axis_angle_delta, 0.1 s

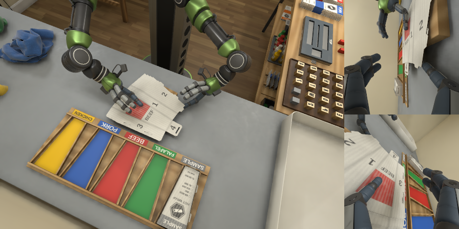R 512 295 83, 5 96 -28, 59 20 78, 87, tips 0 -52 146, 12 53 147, -12 53 147. L 375 426 74, 90 -40 -18, -18 3 -98, 89, tips 0 54 145, 12 -52 147, -12 -52 147. Base. Camera 722 564 676, -40 -21 -89, -59 80 7

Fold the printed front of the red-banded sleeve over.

right position: -0.1 0.0 -0.3; rotation: -0.98 -0.11 -0.19 0.2; gripper: 9.1; thumb: 0.0 -0.3 0.0; index: 0.0 0.0 0.0; middle: 0.0 0.0 0.0
left position: 0.1 0.3 2.0; rotation: -0.76 -0.07 0.64 6.6; gripper: 9.0; thumb: 0.0 0.0 0.0; index: 0.0 0.0 0.0; middle: 0.0 0.0 0.0
base: 0.0 0.0 0.0
